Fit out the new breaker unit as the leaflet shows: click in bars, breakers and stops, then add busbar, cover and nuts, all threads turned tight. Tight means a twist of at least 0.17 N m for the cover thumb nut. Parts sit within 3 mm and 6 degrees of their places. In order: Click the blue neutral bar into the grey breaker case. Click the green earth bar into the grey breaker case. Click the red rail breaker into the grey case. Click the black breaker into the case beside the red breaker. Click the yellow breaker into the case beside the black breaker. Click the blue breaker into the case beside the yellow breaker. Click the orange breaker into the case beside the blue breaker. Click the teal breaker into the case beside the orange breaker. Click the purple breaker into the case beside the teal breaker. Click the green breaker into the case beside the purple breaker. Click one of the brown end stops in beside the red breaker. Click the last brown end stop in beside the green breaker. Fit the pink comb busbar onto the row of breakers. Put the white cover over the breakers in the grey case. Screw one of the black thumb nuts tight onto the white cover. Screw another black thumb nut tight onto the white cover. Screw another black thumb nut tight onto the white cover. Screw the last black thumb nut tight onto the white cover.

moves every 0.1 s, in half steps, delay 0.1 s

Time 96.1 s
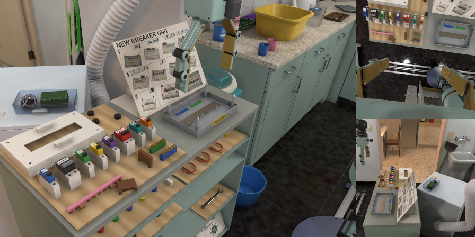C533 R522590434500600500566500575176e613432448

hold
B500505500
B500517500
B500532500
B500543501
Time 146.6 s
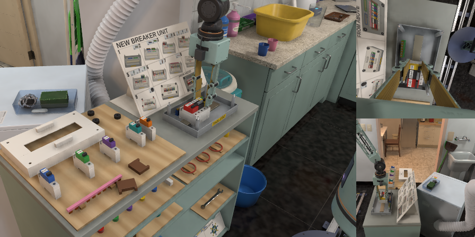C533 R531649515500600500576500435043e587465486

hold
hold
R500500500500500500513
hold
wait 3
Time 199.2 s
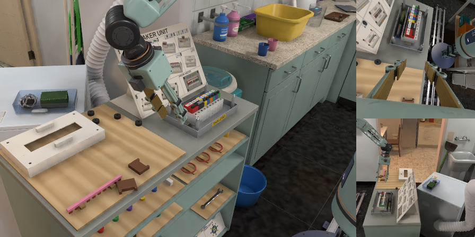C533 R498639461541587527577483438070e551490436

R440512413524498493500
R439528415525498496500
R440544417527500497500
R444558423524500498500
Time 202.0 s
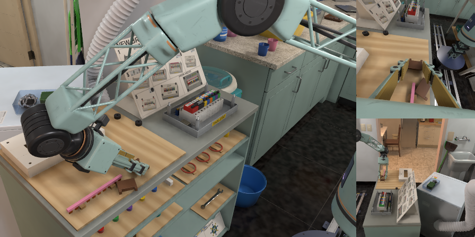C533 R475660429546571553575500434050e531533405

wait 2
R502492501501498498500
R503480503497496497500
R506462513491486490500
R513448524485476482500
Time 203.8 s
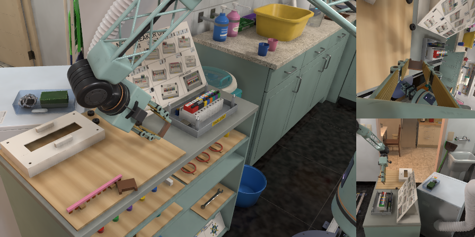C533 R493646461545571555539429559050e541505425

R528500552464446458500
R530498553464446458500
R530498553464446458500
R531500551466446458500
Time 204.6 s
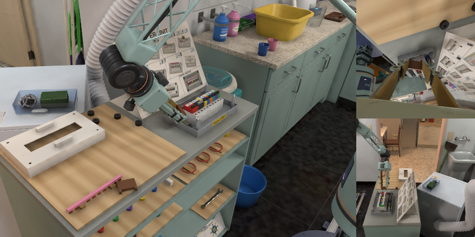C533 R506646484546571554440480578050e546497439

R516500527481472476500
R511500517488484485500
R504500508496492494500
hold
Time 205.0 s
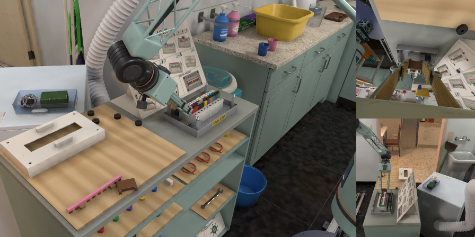C533 R509646489547571553425500567050e547496442

hold
R504524506
R511546512
R511550512
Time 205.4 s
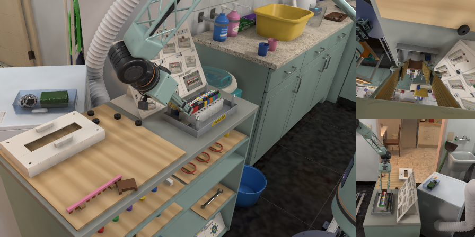C533 R510649491546571553425500566050e545499443

R506534506
R503524503499498502500
R501522503
R501522503
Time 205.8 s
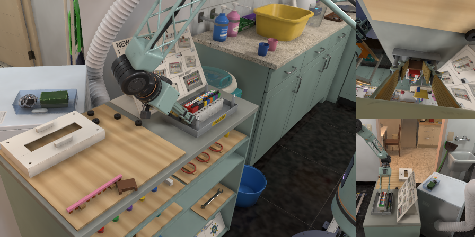C533 R511657492546570554424500565050e542503444

R501522503
R501520503
R501518503
R500510500
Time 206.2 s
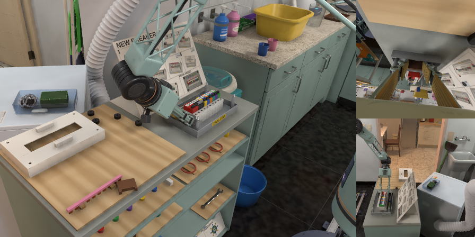C533 R511658492547569555425500566050e541504443

R500502500
R500500500
hold
hold
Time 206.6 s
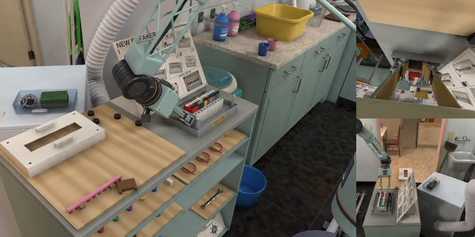C533 R511658492546570554424500565050e542503444

R500500500497500501511
hold
hold
hold
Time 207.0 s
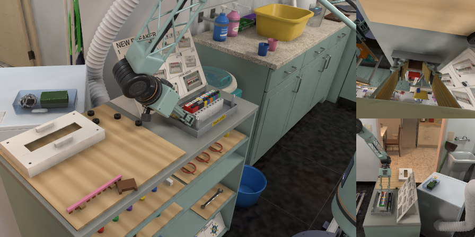C533 R511658492546571554424500565062e542503444

R499500502500500500500
hold
hold
hold
R500490500
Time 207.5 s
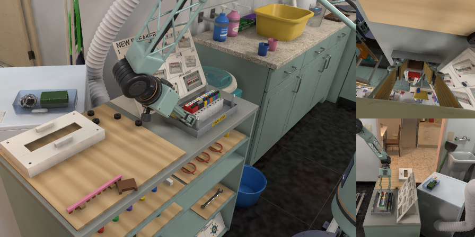C533 R511658492546571554424500565062e542503444

R499478497
R494462487496496501500
R488454473490494499506
R479452450482488498500
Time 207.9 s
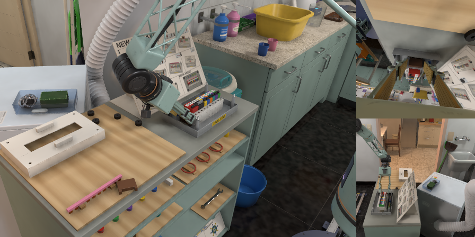C533 R511654491545571553423500564062e544499443

R466462427473480499500
R457476406466474499500
R452492396462472499500
R449500391461470501500
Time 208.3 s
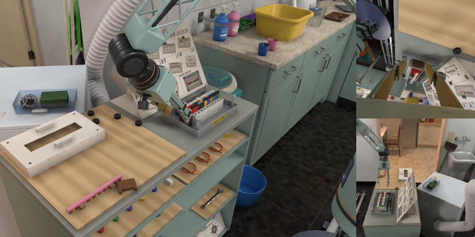C533 R503645473538581544414514548068e552489436

R450500389460466505500
R450502389461464508500
R450502389463464510500
R448502388463464510500
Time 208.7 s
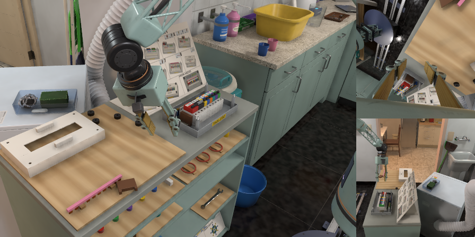C533 R492645449526592530404521519068e555485429

R448504388464464513500
R447512390465462515500
R449522391468462518500
R454534401472466518500
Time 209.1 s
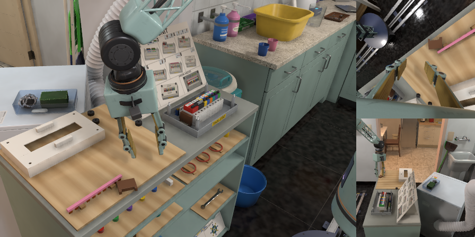C533 R481647424512598514402514486068e557484422

R462540416477472517500
R470536441482480515500
R483526464488488511500
R493514485
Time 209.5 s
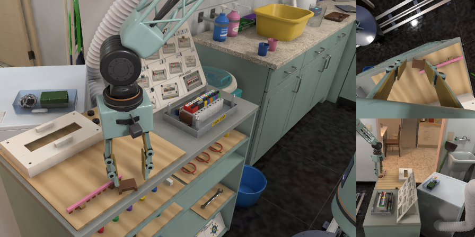C533 R474654408502600503406503466068e555487418

hold
R500500500
R500500500497500501500
hold
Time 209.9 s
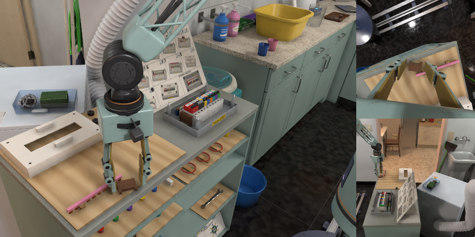C533 R473655407500600501406500465068e555486419

hold
R500508500
R500516500
R500522500
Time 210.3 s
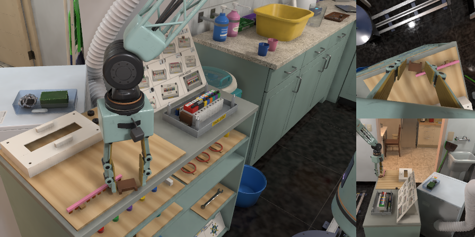C533 R474656407500600500406500465068e554487419

R500522500
R500518500
R500510500
hold
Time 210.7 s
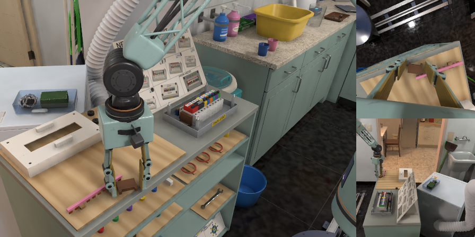C533 R473661407500600500406500465068e553489419

R500500500500500500471
hold
hold
hold
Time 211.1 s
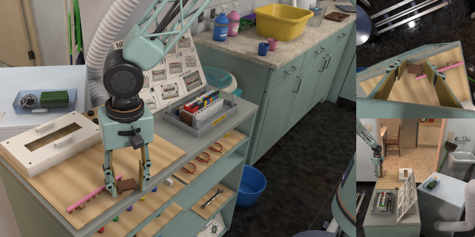C533 R473661407500600500406500465055e553489419

hold
hold
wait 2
R500492500
R500482500
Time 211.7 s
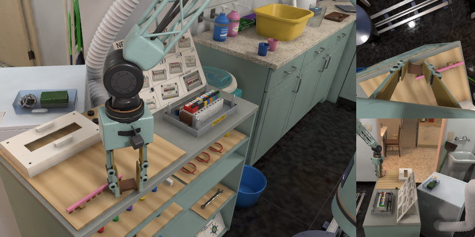C533 R473660407500600500406500465051e553489419

R502468501
R502458505500502500500
R508456520500508500500
R515464535499516497500
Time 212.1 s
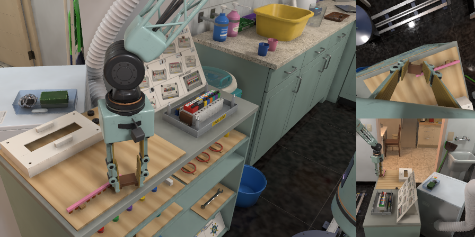C533 R474653408499600500406499467051e557483420

R523484555499524497500
R529500568501530498500
R527516562501528498500
R521524548501522498500
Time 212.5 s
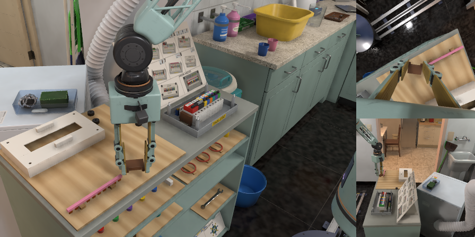C533 R478650419500600500402500482051e560480427

R513524528503512499500
R504518512
R501510503
hold
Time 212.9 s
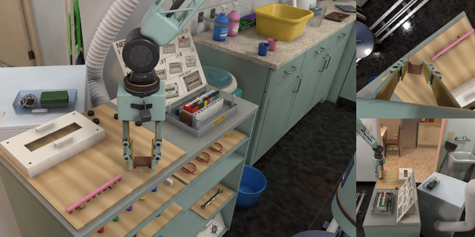C533 R481655426500600499400500493051e559481431

hold
hold
R500504500
R500510500
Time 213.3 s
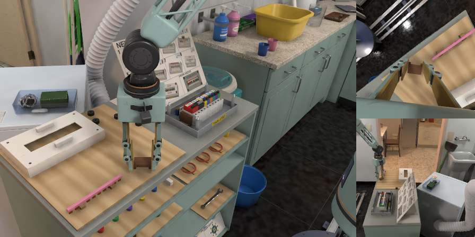C533 R482655426500600500400500493051e558481430

R498516499
R498518499
R500516500
R500514500
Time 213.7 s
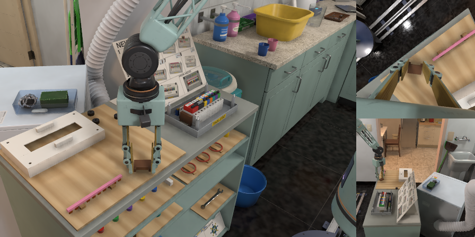C533 R481659426501600500400501493051e556484430

R500510500499502502500
R500506500
hold
hold
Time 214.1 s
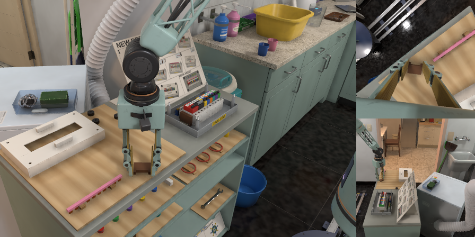C533 R481660426500600500400500494051e556484430

R500502500500500500510
hold
hold
hold
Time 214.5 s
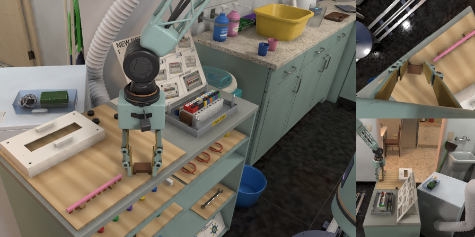C533 R481661426500600500400500494061e556484430

hold
hold
R500490500
R500480500499500497500
R501468503496500494500
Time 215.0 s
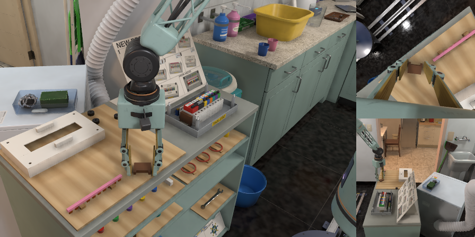C533 R481659426500600500400500494061e557483431

R501464509489500490509
R502464513478500484500
R501474515467500480500
R498488516454500481500
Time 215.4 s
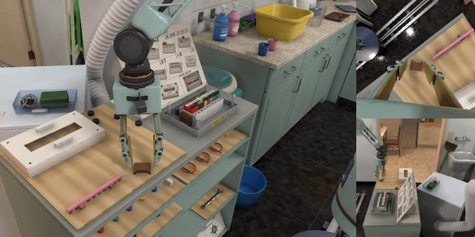C533 R482651428510598486401509493070e556484439

R498496518445500487500
R497500520440500496500
R498502518439504504500
R497506520445508510500
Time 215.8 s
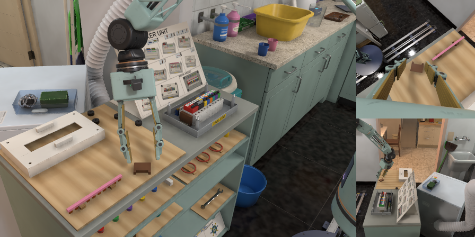C533 R481651432514585450401510489070e550493460

R496512518456508512500
R497512514467508510500
R499512510478508507500
R501506504
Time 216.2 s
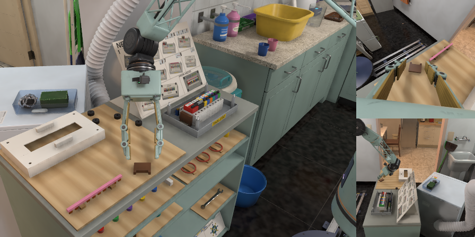C533 R481653434506572430400501493070e548501474

hold
R500502500
hold
R500502500
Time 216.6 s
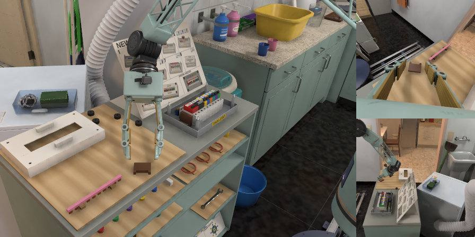C533 R481653435505571429400500493070e548501475

R501508498
R498518499
R498526499500502500500
R500528500
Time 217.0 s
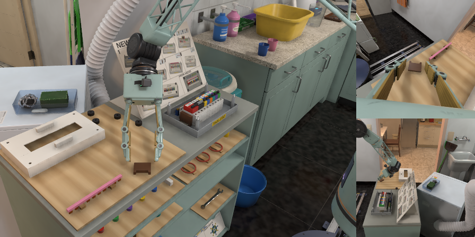C533 R481657435505571429400500494070e546504475

R500520500
R500512500
hold
hold
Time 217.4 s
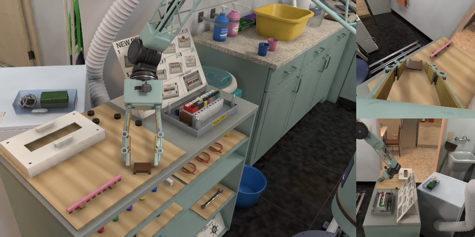C533 R481660435504571429400500494070e545506475

hold
R500500500500500500470
hold
hold
hold
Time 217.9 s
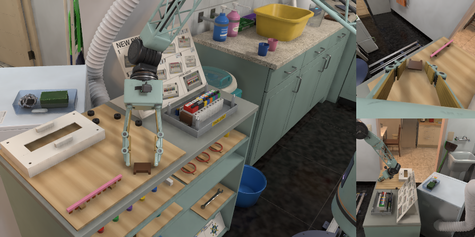C533 R481660435504571429400500494065e545506475

hold
hold
hold
hold
R500490500
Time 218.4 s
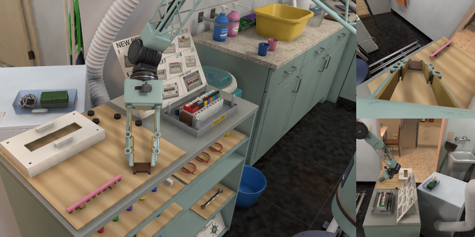C533 R481660435504571429400500494050e545506475

R500480500
R503460503501502498500
R508442507500506494500
R522426521502518484500
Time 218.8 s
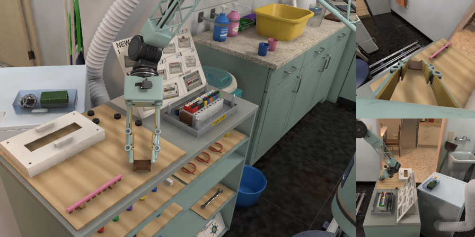C533 R481654435504571429400501496050e549499475

R538420537504534472500
R558418557502550458500
R573420570501560449500
R579426577498566444500
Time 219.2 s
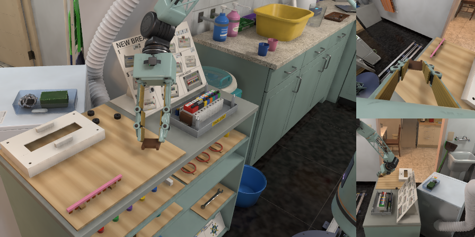C533 R491636445498572431407524528050e566481480

R577432576498566444500
R578444579495568443500
R579460583493572440500
R576478586493574442500
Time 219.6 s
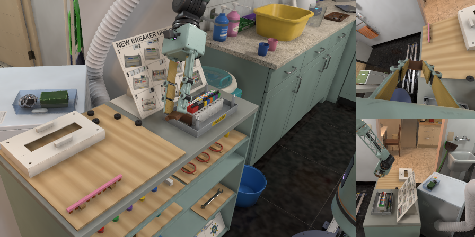C533 R508623462489573432451555567050e585467487

R575492588490572444500
R570500590488572445500
R567502592488574445500
R563502592485574446500
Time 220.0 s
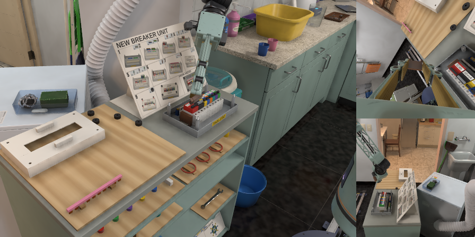C533 R524620481480573434519568570050e598462498

R560502593484574450500
R555502596481572451500
R552502595479572452500
R546502597478572454500
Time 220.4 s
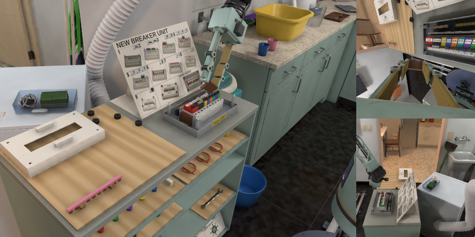C533 R537620501470572438575558532050e610461509

R546502599475572455500
R543502600475572457500
R541502601472572458500
R537504594473566463500
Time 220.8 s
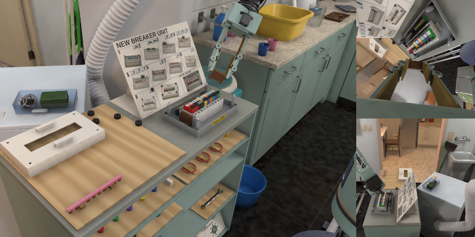C533 R547620523461572442592530475050e620462520

R530510583473558467500
R520524562479544476500
R513542541486528485500
R507562522494516492500
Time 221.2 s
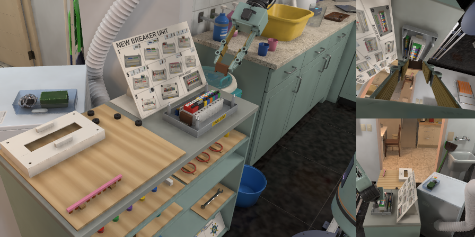C533 R553624539455570445579503438050e625467530

R503576510
R499576502
R500568500
R500550500
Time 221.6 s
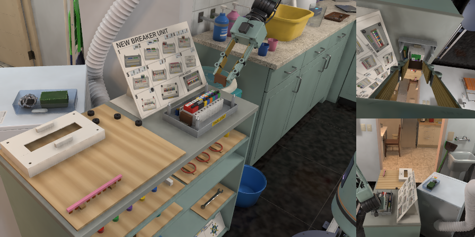C533 R553640541454570445576499435050e620478540

R500532500
R501514498
R500504500
hold
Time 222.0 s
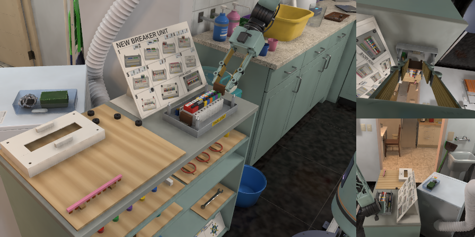C533 R553646540454570446576500435050e619480541

hold
R494524494
R489548488
R489550488
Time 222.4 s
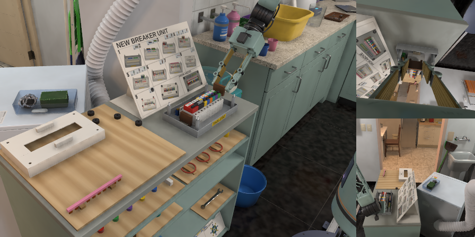C533 R552649540454571446576500435050e616484544

R494534492
R498524495
R499522497
R500520500
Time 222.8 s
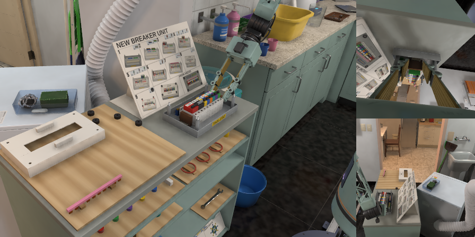C533 R551657538454570446576500435050e613488546

R498522499
R498520499
hold
R498510499
